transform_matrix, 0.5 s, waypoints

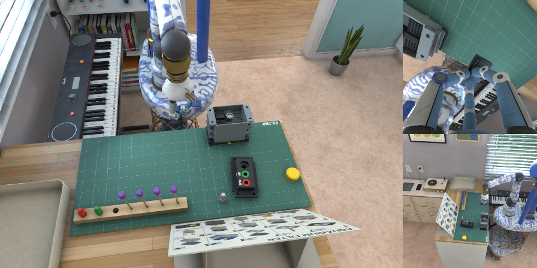R 363 20 185, 0 -2 -100, 4 -100 2, 6, tips 0 -9 145, 12 6 145, -10 5 145. Base. Camera 959 6 873, -59 9 -81, 12 99 2
matrix: 0.999 0.036 0.005 0.363 0.036 -0.999 -0.015 0.020 0.004 0.015 -1.000 0.185; gripper: 0.006; thumb: 0.000 -0.009 0.145; index: 0.012 0.006 0.145; middle: -0.010 0.005 0.145
base: 0.000 0.000 0.000

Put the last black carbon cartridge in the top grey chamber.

matrix: 1.000 0.005 0.010 0.347 0.005 -1.000 -0.005 0.216 0.010 0.005 -1.000 0.196; gripper: 0.000; thumb: 0.000 0.002 0.139; index: -0.009 -0.002 0.133; middle: 0.010 -0.002 0.133
